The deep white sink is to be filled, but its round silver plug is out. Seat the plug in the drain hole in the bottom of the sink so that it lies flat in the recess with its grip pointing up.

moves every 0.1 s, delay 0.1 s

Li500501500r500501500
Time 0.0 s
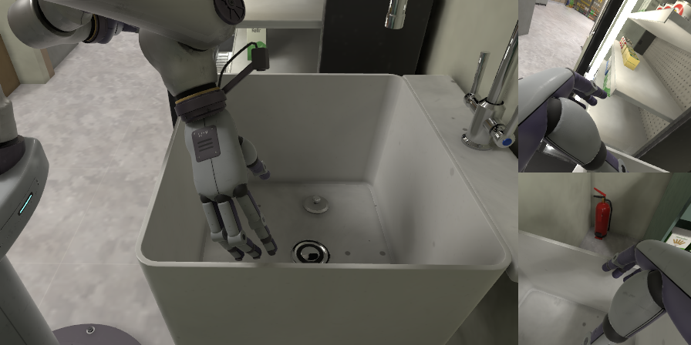C539 R504599350543589517497520402105t516488636i528615637m506616638r482616634 L458572448584542535538500408106t517512636i528385637m506384638r482384634

L503502499500501502500t500494501i499506501m500506500r501506500
L507505497501503505500t500489501i499511501m500512500r501512500
L511509496502505509500t500488501i499513500m500512500r501512500
L516513494502507513500t500488500i499511500m500512500r501512500
L519515493502508515500t500489500i499510500m500512500r501512500
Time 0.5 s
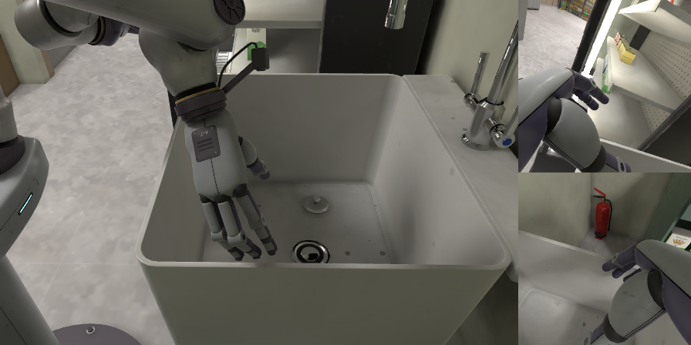C539 R504599349543589517497520402105t516488636i528615637m506616638r482616634 L464577446579554529530508405080t517497637i527401638m506400638r484400634

L521517492502509515500t500489500i499512500m500512500r501512500
L523519491502511515500t500489500i499511500m500512500r501512500
L524519490502511514500t500490500i499511500m500512500r501512500
L525520490503511514500t500491500i499512500m500512500r501512500
L526522490503512513500t500491500i499507500m500507500r500505500
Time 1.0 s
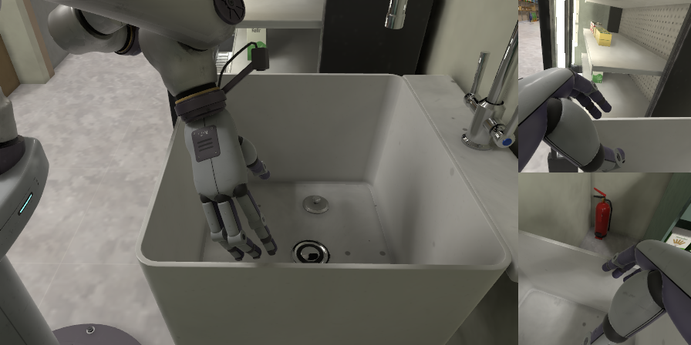C539 R504599349543589517497520402105t516488636i528615637m505616638r482616634 L475587441567572519509517402048t517482637i525417638m506418638r485418634

L528524491503513513500t500491500i499506500m500505500r500506500
L529524491504514512500t500497499i500504499m500502499
L531525491504514511500t501485496i499512497m500508498
L532527492504514511500t500499500i500501500m500501500
L534529493504515510500t501490498i500505499m500502499
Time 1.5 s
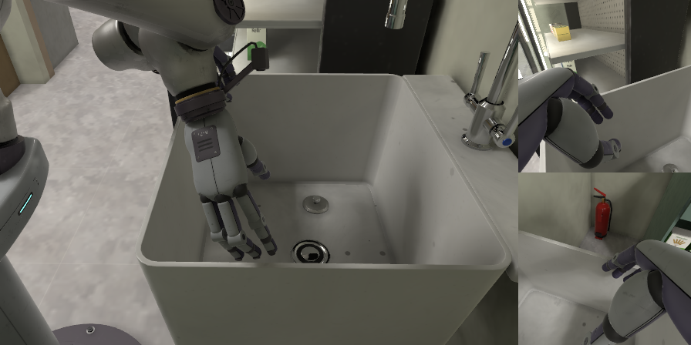C539 R504599349543589517497520402105t516488636i528615637m505616638r482616634 L491602436552585509479523405025t517468635i524429637m506426637r486423634

L534530493504515508500t499505502i500495501m500498501
L534530494505516508500
L534531496505516508500
L534531497505516507500
L534532498505517506500
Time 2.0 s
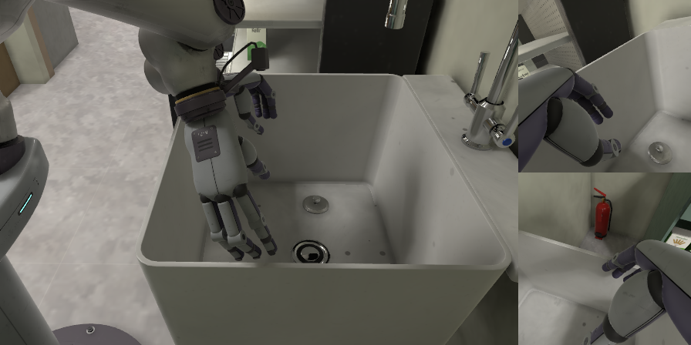C539 R504599349543589517497520402105t516488636i528615637m505616638r482616634 L510620433539592504449525418033t516473637i525424638m506424638r486423634

L532532499504516506500
L529532500504516507500
L528531501505516506500
L526531502505516506500
L524531502505517506500
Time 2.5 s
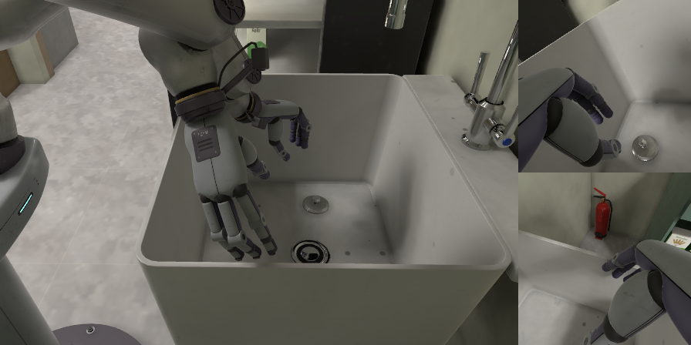C539 R504599349543589517497520402105t516488636i528615637m506616638r482616634 L526640434526597502421523443033t516473637i525424638m506424638r486423634

L522531503505517505500
L519531503505516505500
L516529503504515505500
L512525502503513504500
L508521502503510503500
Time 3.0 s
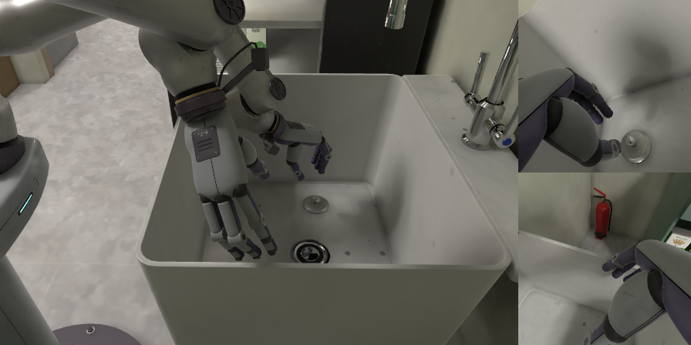C539 R504599349543589517497520402105t516488636i528615637m506616638r482616634 L535656435517598504406518470033t516473637i525424638m506424638r486423634

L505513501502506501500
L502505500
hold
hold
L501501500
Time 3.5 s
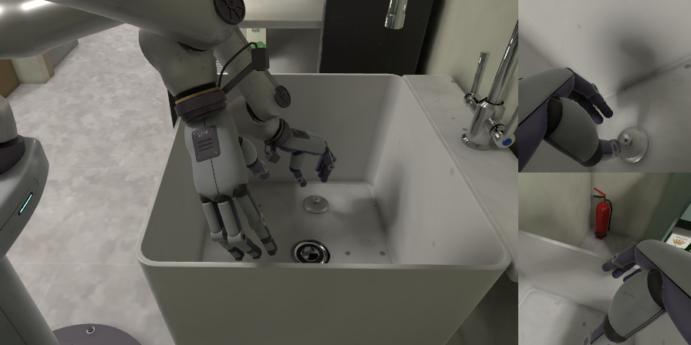C539 R504599349543589517497520402105t516488636i528615637m506616638r482616634 L535658435517598505405518473033t516473637i525424638m506424638r486423634

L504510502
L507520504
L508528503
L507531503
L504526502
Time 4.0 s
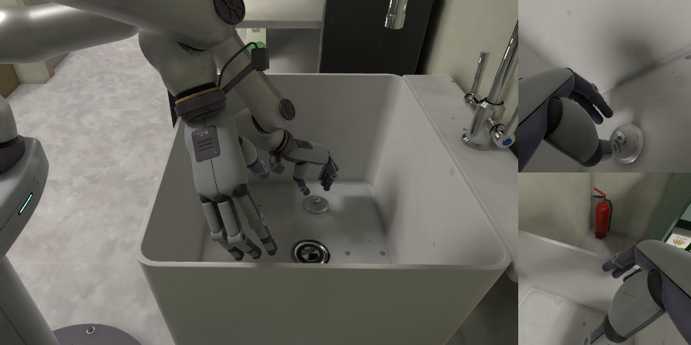C539 R504599349543589517497520402105t516488636i528615637m506616638r482616634 L538669437517599505405517473033t516473637i525424638m506424638r486423634

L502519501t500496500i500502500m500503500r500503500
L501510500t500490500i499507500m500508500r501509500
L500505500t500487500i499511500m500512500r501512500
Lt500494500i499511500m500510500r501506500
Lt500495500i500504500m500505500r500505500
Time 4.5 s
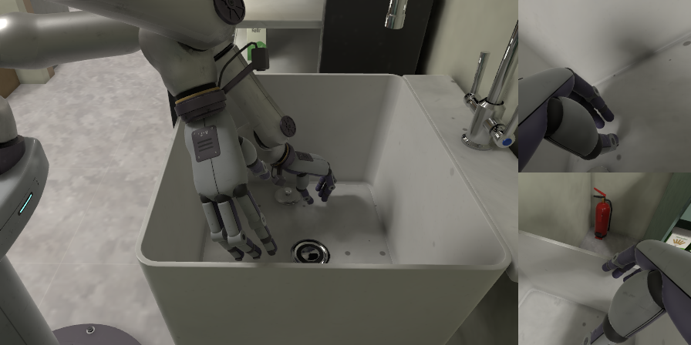C539 R504599349543589517497520402105t516488636i528615637m506616638r482616634 L539675437517598505405517473011t516462637i524434638m505435638r487434634

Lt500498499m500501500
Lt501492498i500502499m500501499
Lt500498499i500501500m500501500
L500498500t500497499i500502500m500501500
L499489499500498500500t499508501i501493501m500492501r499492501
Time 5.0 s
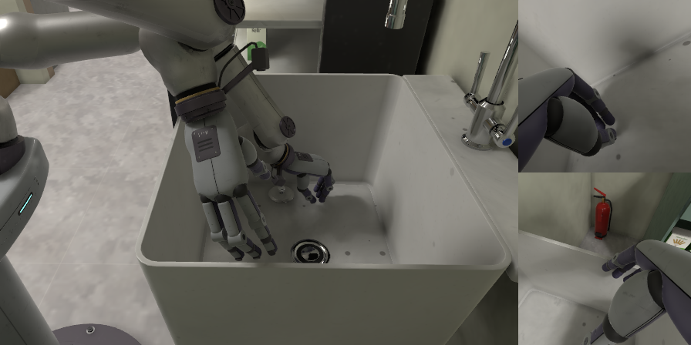C539 R504599349543589517497520402105t516488636i528615637m505616638r482616634 L539674437517598505405518473004t517457636i524437638m505437638r487436634

L497480499500494500500t499524502i502478501m500480501r498481501
L494477498499489501500t500535501i502475501m500470500r497470500
L491479498499485501500t500529500i502475500
L489483498500483501500m500485499r499485498
L489488498500482501500
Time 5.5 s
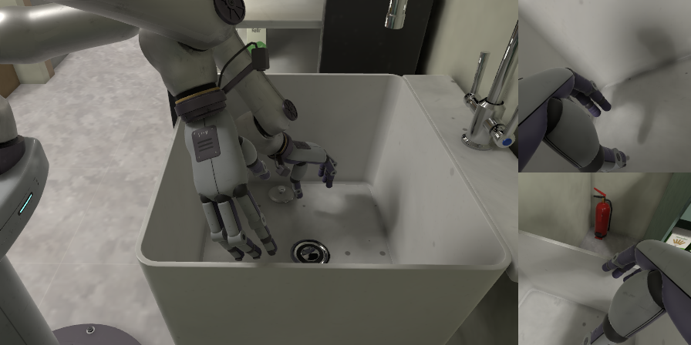C539 R504599349543589517497520402105t516488636i528615637m505616638r482616634 L535664436515599507414517453071t516493637i526405639m505406638r484405634

L490491499499482501500
L490493499499482501500r500499500
L490494500500482501500
L490495500500482501500
L490495499499482501500
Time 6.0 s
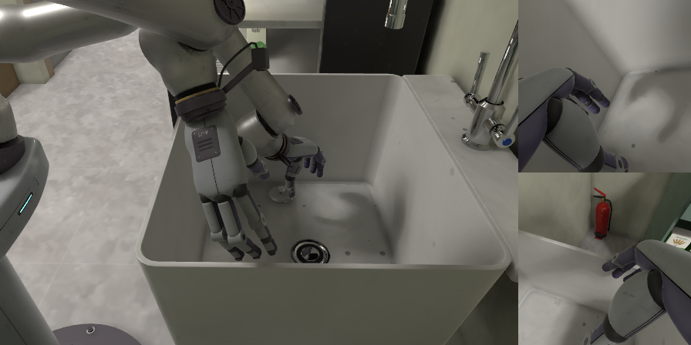C539 R504599349543589517497520402105t516488636i528615637m505616638r482616634 L529660436511599511435515425075t516495637i527403639m505403638r484402634

L490496500499483501500
L490497500500483501500
L489498500500482501500
L489498500499482501500
L489499501499483501500
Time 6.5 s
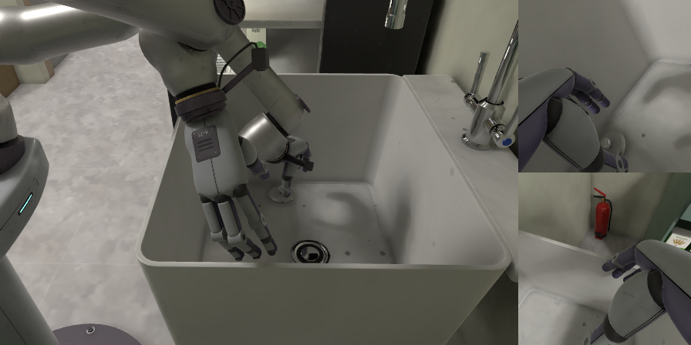C539 R504599349543589517497520402105t516488636i528615637m505616638r482616634 L523658436506599512464513408075t516495637i527403639m506403638r484402634

L489500502500483501500
L489500502500483501500
L490500504499486500500
L491501505499489500500
hold
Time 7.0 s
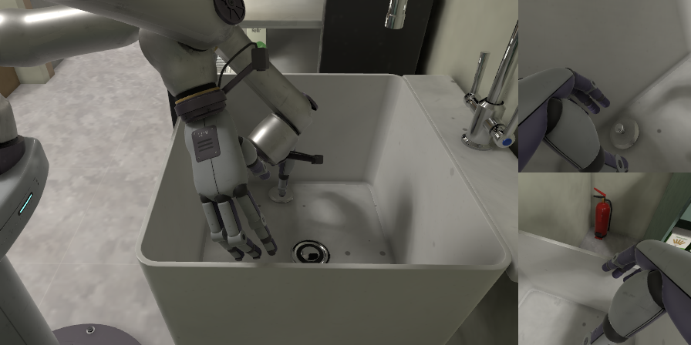C539 R504599350543589517497520402105t516488636i528615637m505616638r482616634 L517658438502599512491512401075t516495637i527403639m505403638r484402634

L499501501
hold
L500500500
L500501500
L500507502
L500515504
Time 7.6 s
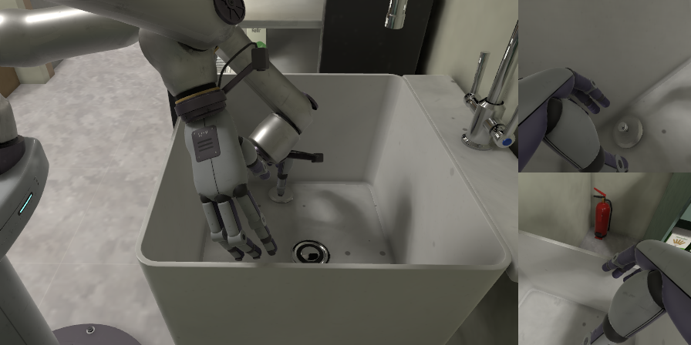C539 R504599349543589517497520402105t516488636i528615637m506616638r482616634 L517659438501599512492512401075t516495637i527403639m505403638r484402634

L500523504
L500526504
L500526503
L500523501
L500518500
